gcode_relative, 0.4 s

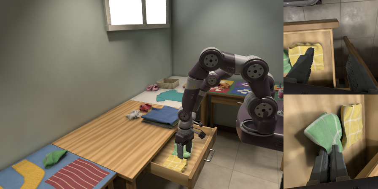R 460 -7 758, 0 68 -74, 0 74 68, 8. L 357 268 879, 1 0 -100, 25 97 0, 60. Base. Camera 66 1052 1485, 53 -79 -32, -84 -54 -7

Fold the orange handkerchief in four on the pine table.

T1 G91 G1 X0.0 Y-25.3 Z-22.7 A1.5 B-0.1 C0.1 S5.9
